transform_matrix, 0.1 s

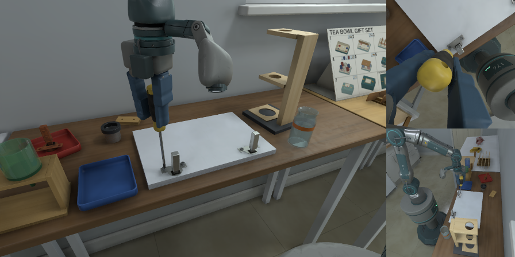R 448 76 162, 0 0 -100, -88 -48 0, 30. Base. Camera 88 210 378, 73 -43 -53, -50 -86 1
matrix: 0.478 -0.879 0.002 0.448 -0.879 -0.478 -0.001 0.076 0.002 -0.001 -1.000 0.162; gripper: 0.030
base: 0.000 0.000 0.000

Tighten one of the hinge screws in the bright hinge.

matrix: 0.145 -0.989 0.000 0.448 -0.989 -0.145 -0.002 0.077 0.002 0.000 -1.000 0.155; gripper: 0.020
